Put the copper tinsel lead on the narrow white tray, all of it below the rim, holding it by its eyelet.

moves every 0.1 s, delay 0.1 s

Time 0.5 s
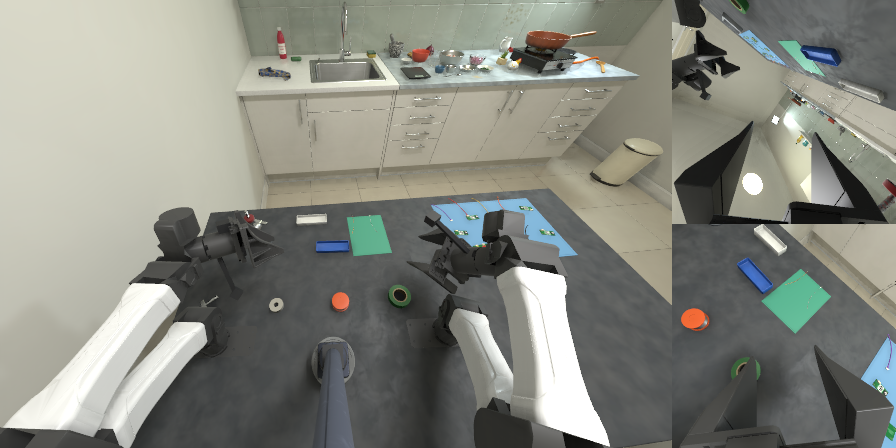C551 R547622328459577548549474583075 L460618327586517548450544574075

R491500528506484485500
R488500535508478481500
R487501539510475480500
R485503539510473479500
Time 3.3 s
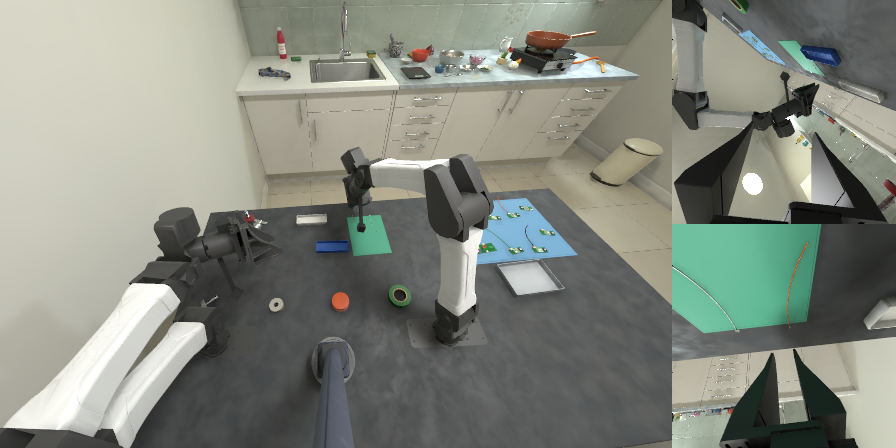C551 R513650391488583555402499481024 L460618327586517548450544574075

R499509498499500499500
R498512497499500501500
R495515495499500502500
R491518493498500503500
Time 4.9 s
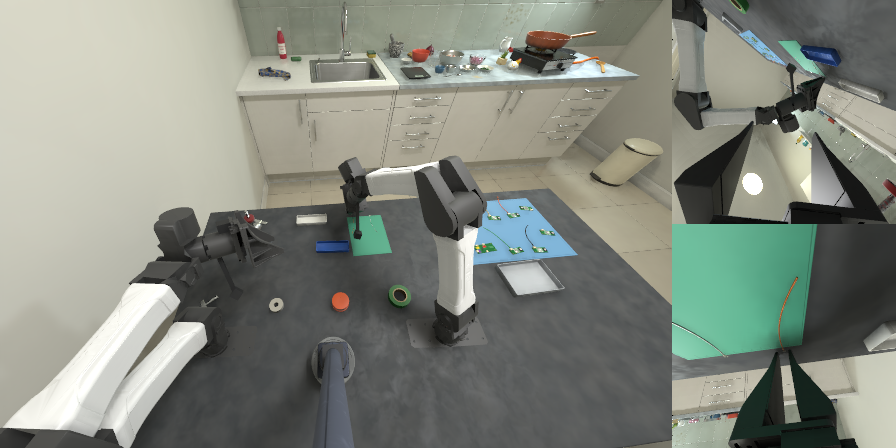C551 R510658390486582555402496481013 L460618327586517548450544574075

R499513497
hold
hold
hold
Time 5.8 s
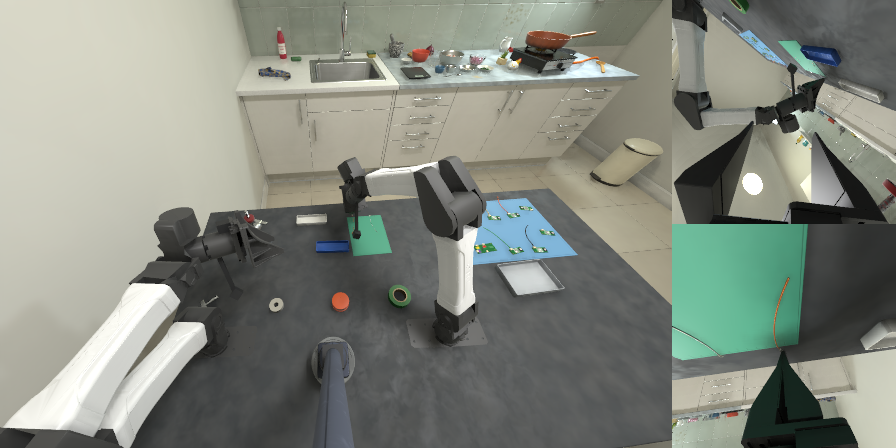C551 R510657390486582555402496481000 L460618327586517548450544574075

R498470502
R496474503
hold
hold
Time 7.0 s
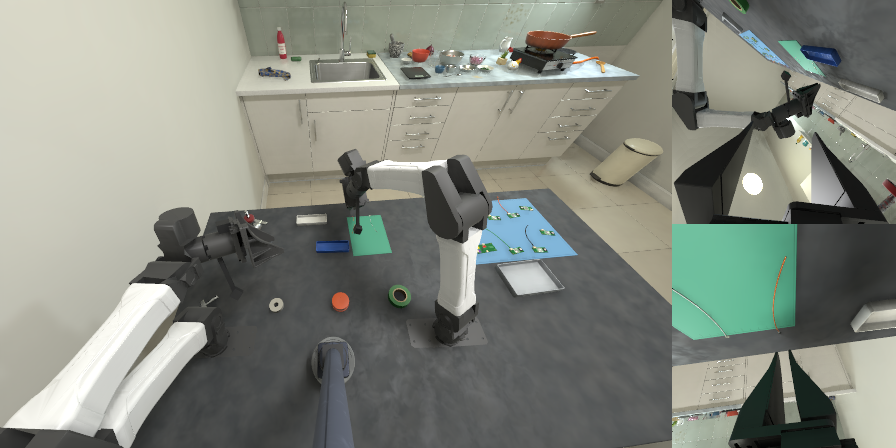C551 R510651390486582555402496481013 L460618327586517548450544574075

R506523499
R504523499
R502519499
R502515499
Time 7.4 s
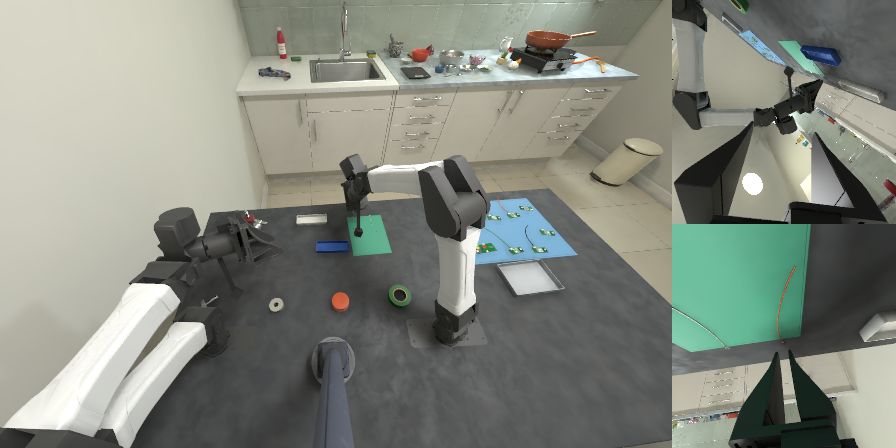C551 R511656391485582555402495481013 L460618327586517548450544574075

R502511499
R501509499
R501511499
R502512499
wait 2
R500500500500500500500
R499489500501500501500
R498481498
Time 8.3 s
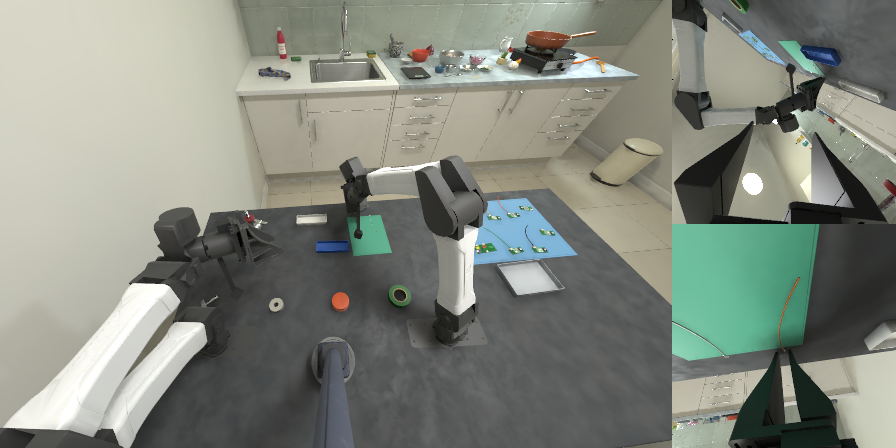C551 R511658390485583554402495481013 L460618327586517548450544574075

R497478497
R496490499502501501500
R495505500502500500500
R496511501
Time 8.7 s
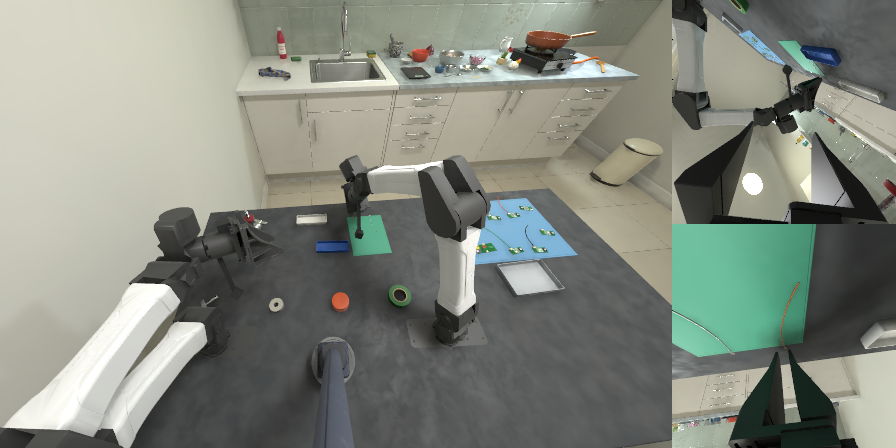C551 R511656388487584553402496481013 L460618327586517548450544574075

R498513501
R501515499
hold
R502513496
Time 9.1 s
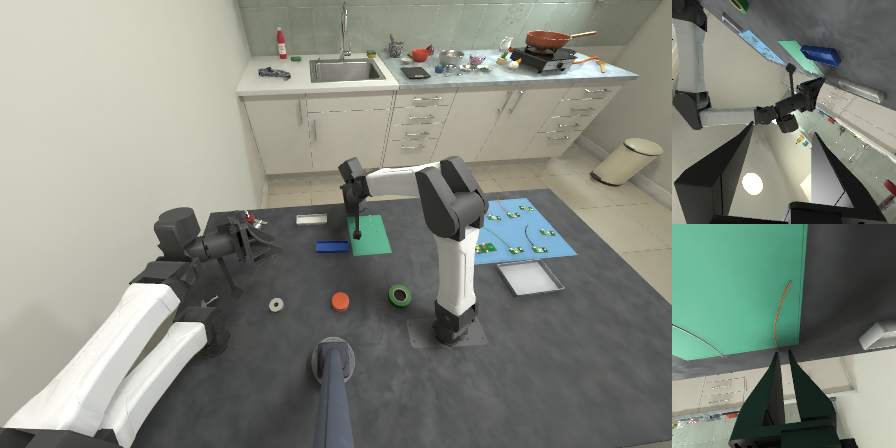C551 R510658390485582555402495481013 L460618327586517548450544574075

R502512497
hold
hold
R502512497498501498487
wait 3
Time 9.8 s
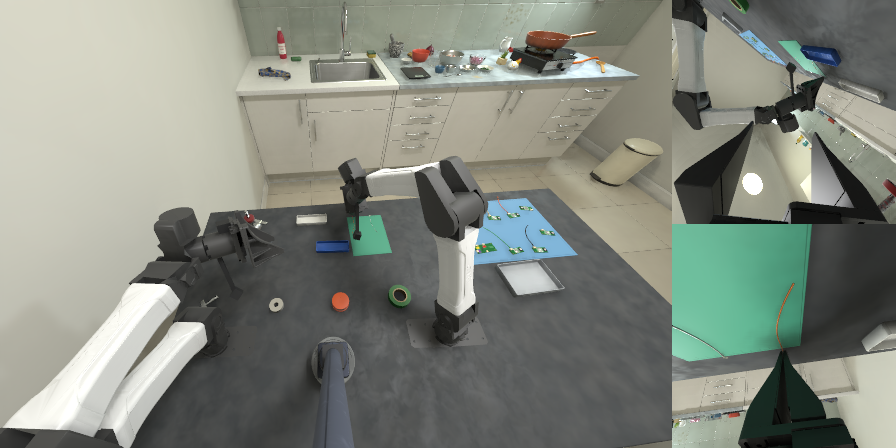C551 R510658390486582555402496482001 L460618327586517548450544574075

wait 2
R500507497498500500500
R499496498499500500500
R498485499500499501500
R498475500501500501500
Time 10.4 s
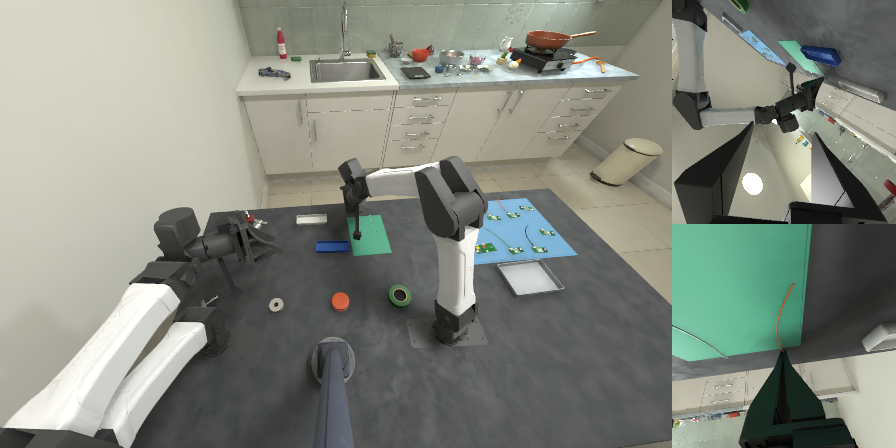C551 R510658389486582555402496482001 L460618327586517548450544574075

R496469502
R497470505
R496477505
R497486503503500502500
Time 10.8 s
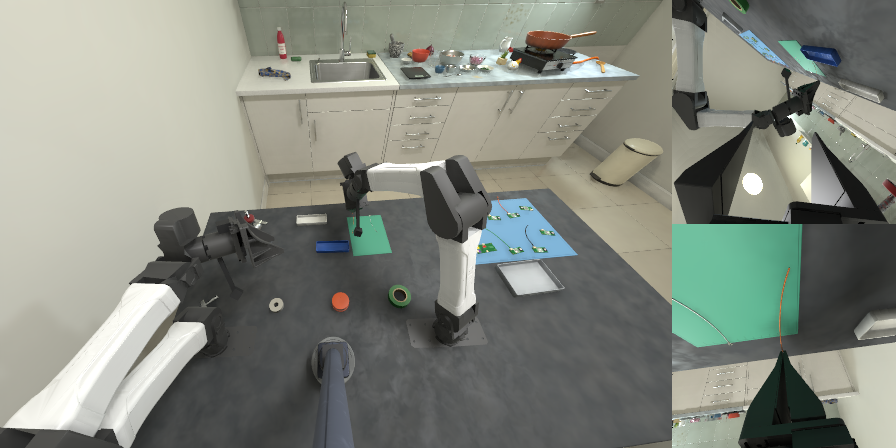C551 R511652389487583554402496482002 L460618327586517548450544574075

hold
hold
hold
R499488500501499501500
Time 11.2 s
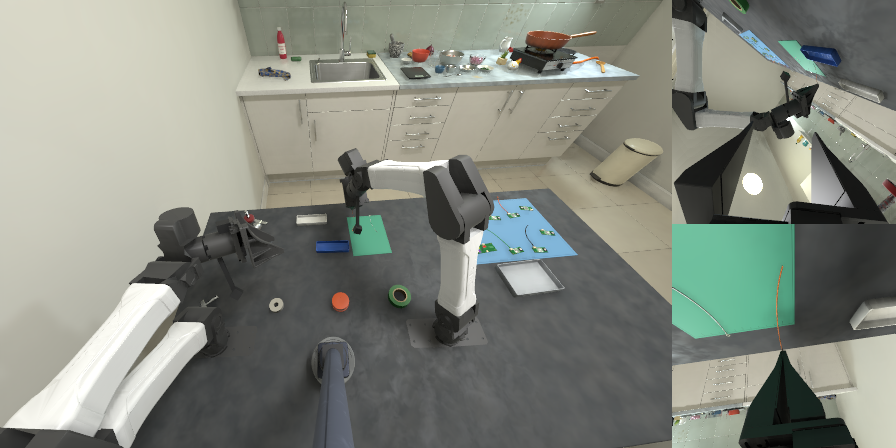C551 R510650390486582555402496481001 L460618327586517548450544574075

R498481499501498501500
R492471499502493501500
R488464500502488502500
R482461498503481502500
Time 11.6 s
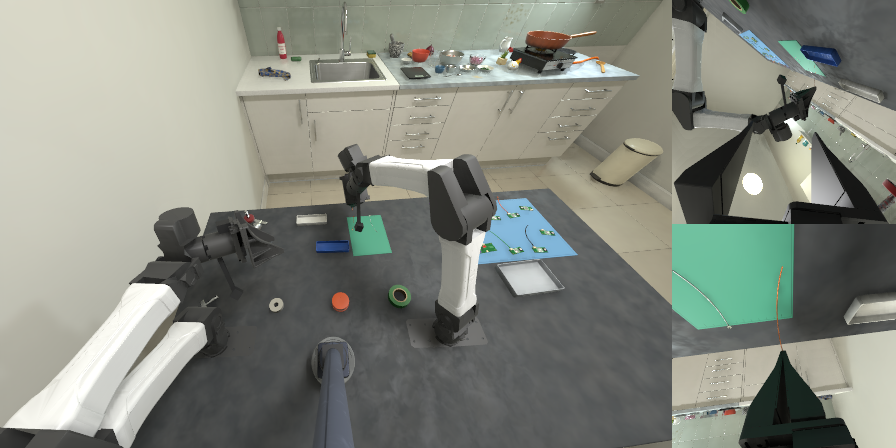C551 R509645389483582554403496476001 L460618327586517548450544574075

R478465496502475501500
R476475495501472501500
R475484495500471500500
R475493495500471500500
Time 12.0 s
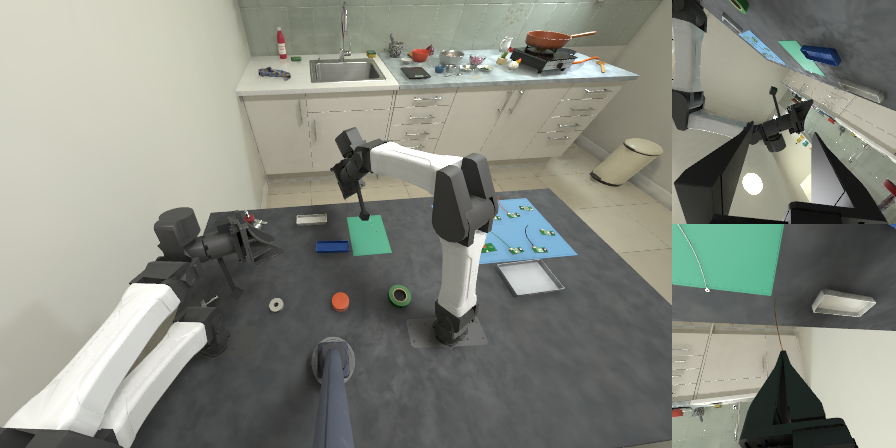C551 R501634388465581547416495447001 L460618327586517548450544574075

R475497494499471500500
R476497493499472500500
R476496493500472500500
R475496492500471500500
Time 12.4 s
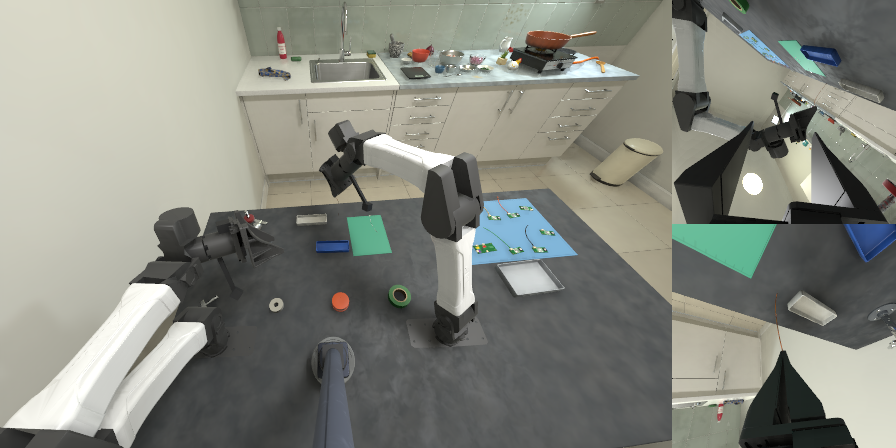C551 R492631386450580532441495419001 L460618327586517548450544574075

R475497493500471501500
R476499493500473501500
R478502493500475500500
R480504494500478500500
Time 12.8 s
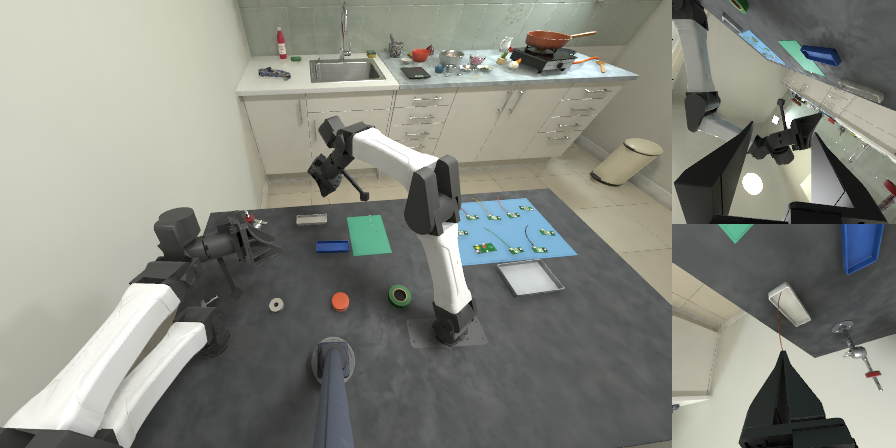C551 R484629383441580513474496403001 L460618327586517548450544574075

R482506494500481500500
R485508494499486500500
R488509495499490500500
R492508497
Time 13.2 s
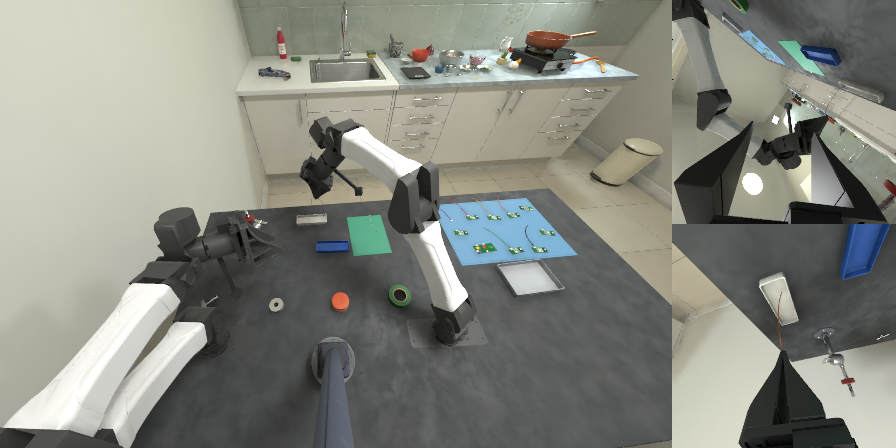C551 R478630382439579500496497400001 L460618327586517548450544574075

hold
R497503498499499501500
hold
hold
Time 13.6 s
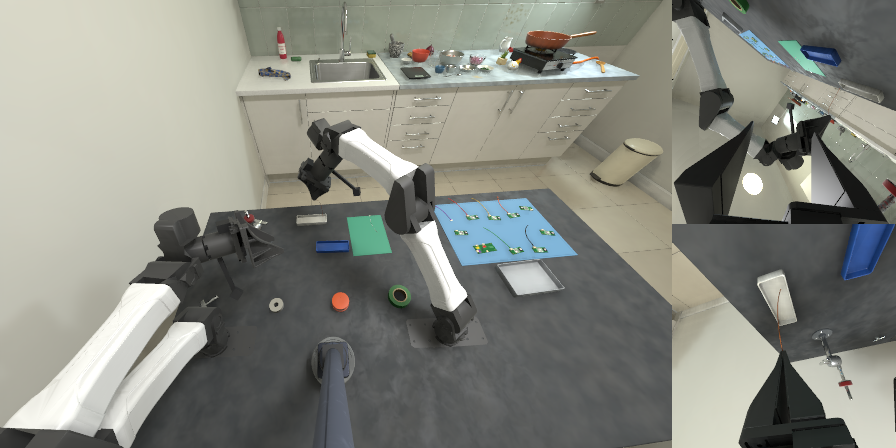C551 R477631382439579499499497400001 L460618327586517548450544574075

hold
hold
hold
hold
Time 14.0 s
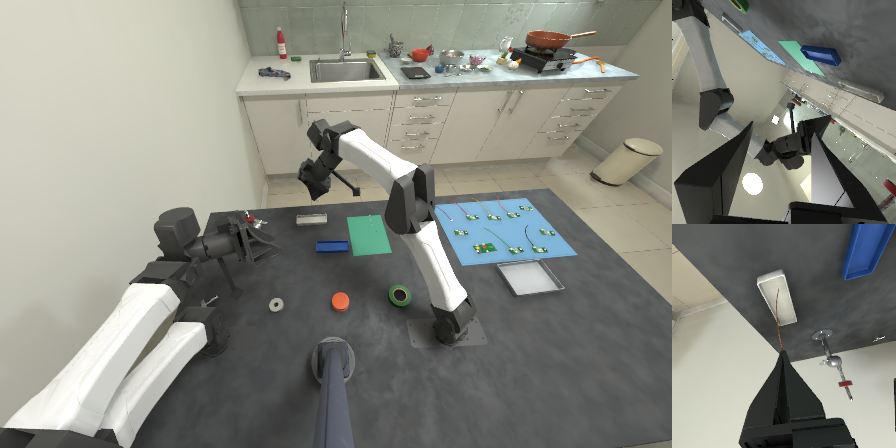C551 R476631382439579499499497400001 L460618327586517548450544574075

hold
hold
hold
hold
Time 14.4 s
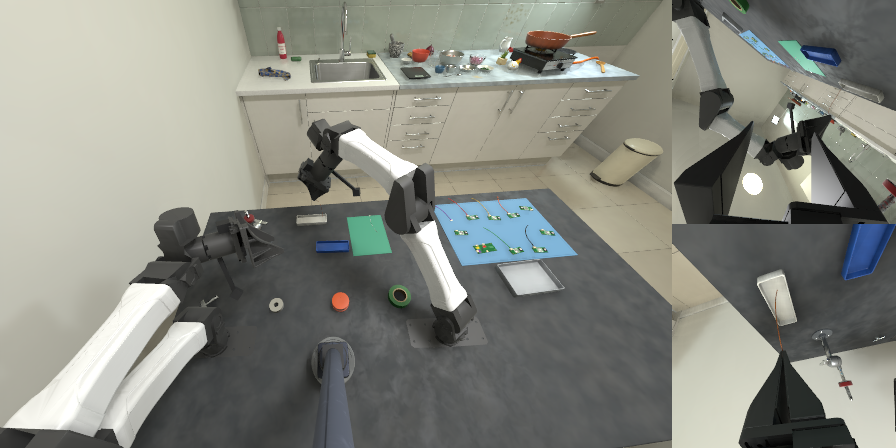C551 R476631382439579499499497400001 L460618327586517548450544574075

hold
hold
hold
hold
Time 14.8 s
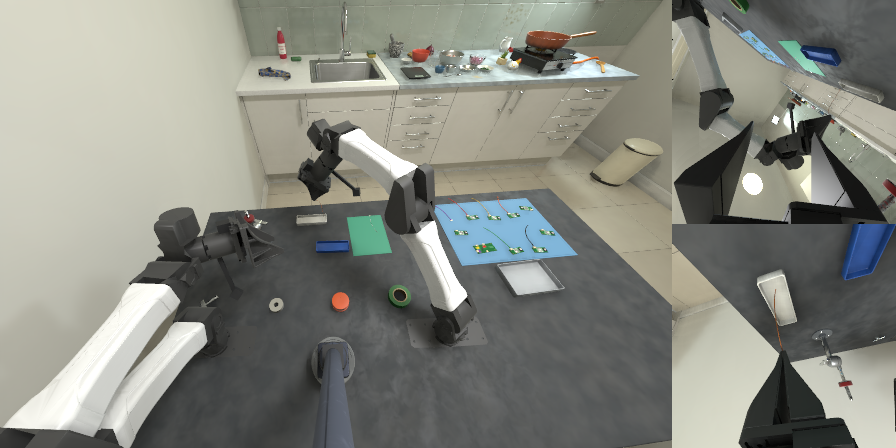C551 R476631382439579499499497400001 L460618327586517548450544574075

hold
hold
hold
hold
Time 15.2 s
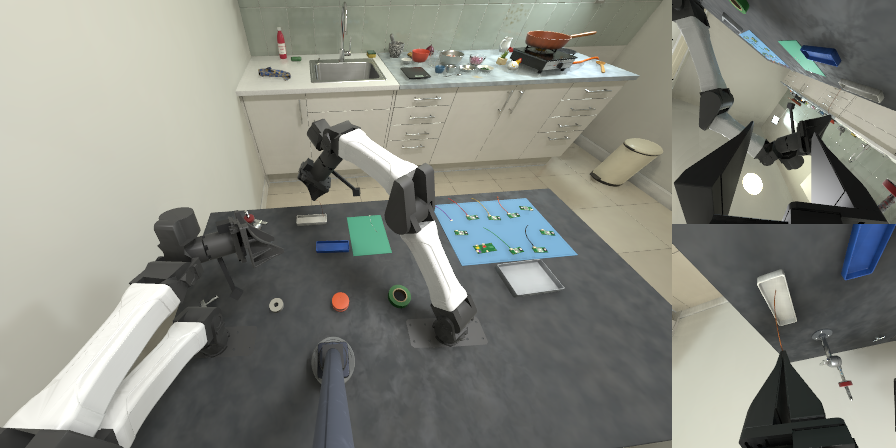C551 R476631382439579499499497400001 L460618327586517548450544574075

hold
hold
hold
hold
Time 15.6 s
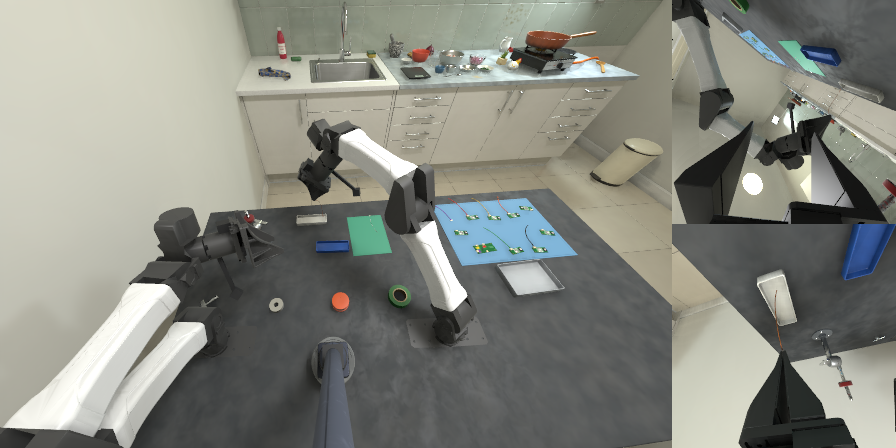C551 R476631382439579499499497400001 L460618327586517548450544574075

R499502498500499500500
R498499498501499501500
R497497498
R496499497502500502500
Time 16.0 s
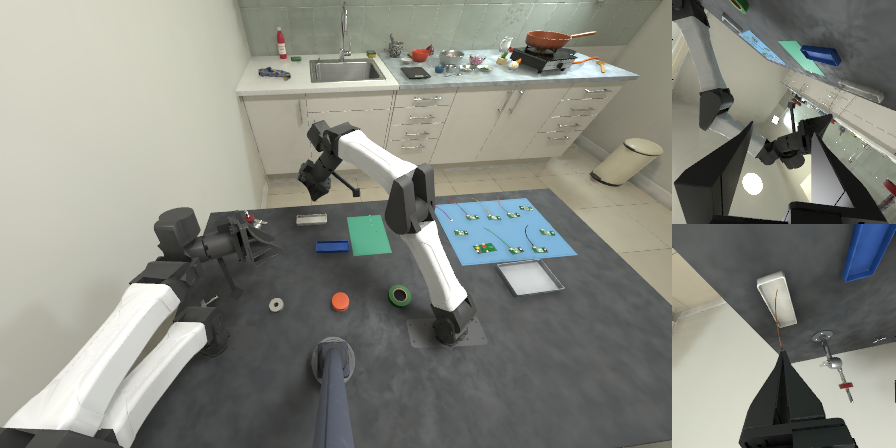C551 R476632382439579498499497400001 L460618327586517548450544574075

R494506497
R490520497501500500500
R485528498500500499500
R479526498
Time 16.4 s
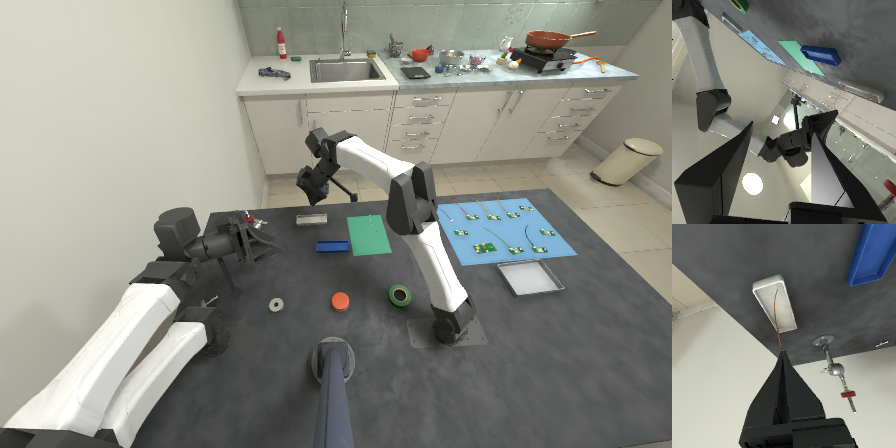C551 R474638381439579499499498400001 L460618327586517548450544574075

R477526498500501500500
R479530497
R482535497
R489536496498500498500
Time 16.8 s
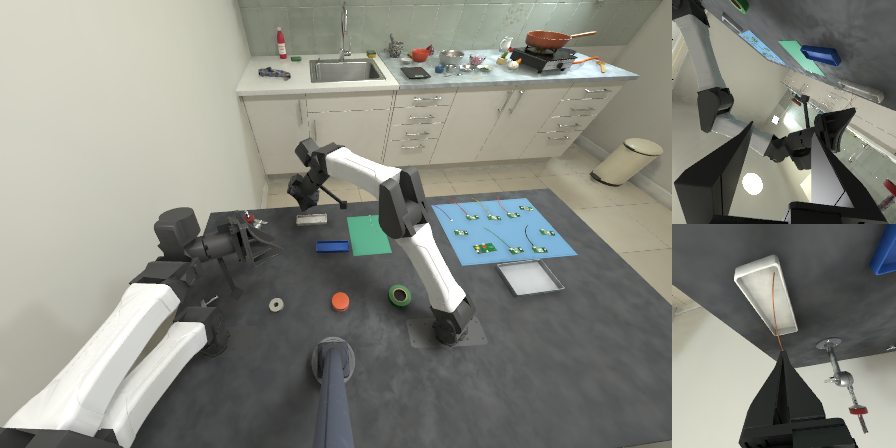C551 R465645380437578500499499400001 L460618327586517548450544574075

R493534496
R496528498
R498523499
R500517499
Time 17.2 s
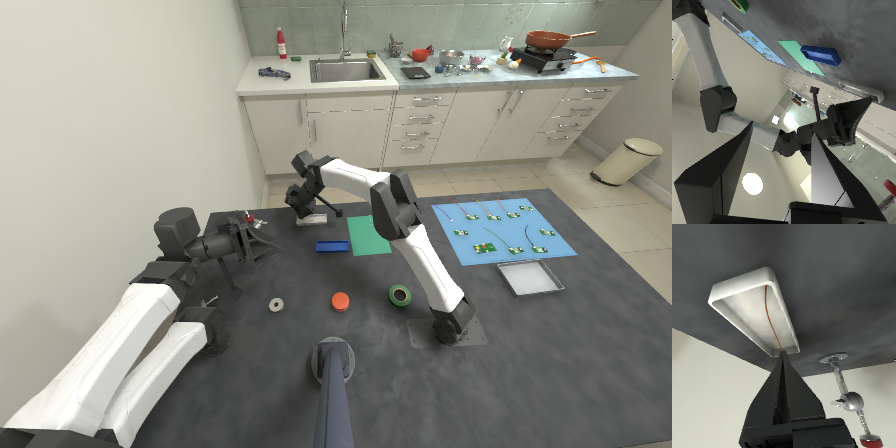C551 R463654380438578499499498400001 L460618327586517548450544574075

R501514498
hold
hold
hold
